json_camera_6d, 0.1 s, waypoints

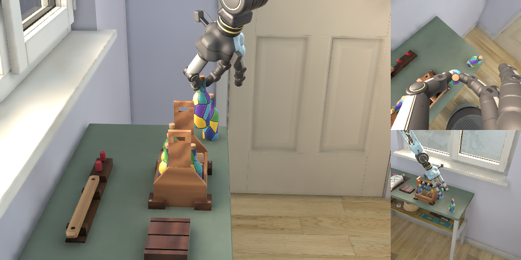R 21 -122 1323, -30 60 74, 78 -29 55, 11, tips 0 -20 175, 30 103 173, 0 15 177, -30 98 175. Base. Camera 670, 1 -91 -42
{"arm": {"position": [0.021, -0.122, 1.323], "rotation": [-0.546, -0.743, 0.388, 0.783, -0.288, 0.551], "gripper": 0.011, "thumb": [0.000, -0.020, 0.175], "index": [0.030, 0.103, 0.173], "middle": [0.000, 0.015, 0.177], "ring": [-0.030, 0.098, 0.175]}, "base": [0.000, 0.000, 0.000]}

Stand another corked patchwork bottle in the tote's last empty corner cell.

{"arm": {"position": [0.037, -0.104, 1.256], "rotation": [-0.546, -0.739, 0.394, 0.787, -0.290, 0.545], "gripper": 0.000, "thumb": [0.000, 0.000, 0.167], "index": [0.030, 0.102, 0.174], "middle": [0.000, -0.015, 0.162], "ring": [-0.030, 0.095, 0.176]}, "base": [0.000, 0.000, 0.000]}
